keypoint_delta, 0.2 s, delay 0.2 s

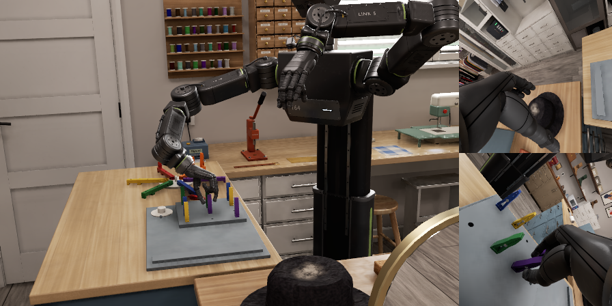R -80 493 1390, 16 96 -22, 98 -12 16, 12, tips 12 22 105, 13 57 106, 5 37 62, -8 33 56, -18 33 50. L 144 162 1120, 0 100 0, 63 0 77, 81, tips 13 10 103, 18 -89 104, 3 -90 105, -11 -90 102, -24 -88 86. Base. Camera 557, -1 24 97, 100 4 0

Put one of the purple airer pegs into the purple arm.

R501502499508498501490500498t500506500i500494500m500500500r500500500l500500500 L500500500 B500500500
